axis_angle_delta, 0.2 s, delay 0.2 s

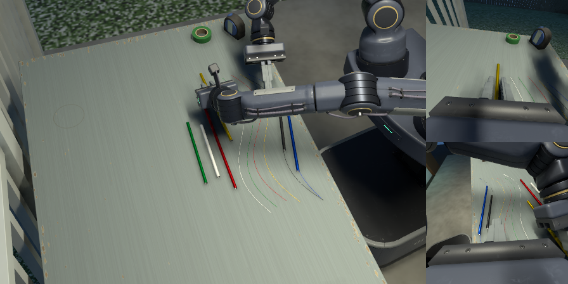R 477 -145 70, 29 79 -55, 94 -34 0, 0. L 609 -261 28, -10 -85 -52, -99 12 0, 15. Camera 1057 714 1196, -25 -54 -80, -90 44 -2

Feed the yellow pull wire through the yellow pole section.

right position: 0.0 0.0 0.0; gripper: 0.2
left position: -0.1 0.2 -1.3; rotation: 0.42 -0.19 -0.89 1.1
